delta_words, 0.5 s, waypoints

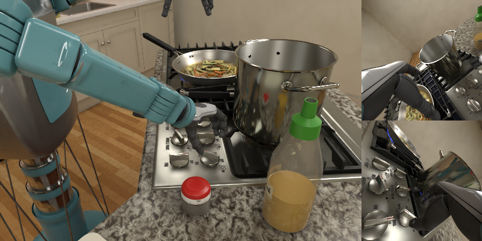R 54 410 556, 26 96 6, 66 -22 72, 54, tips 15 13 125, 21 82 126, 4 82 125. L 10 154 795, 0 100 0, -100 0 -3, 96, tips 15 12 123, 21 -106 124, 4 -106 125. Camera 481, -2 53 85, 100 4 0

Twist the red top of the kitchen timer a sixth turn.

R left 1 up 6 near 5 cw 20 tipleft 1 open 25t500487500i500512500m500513500 L right 0
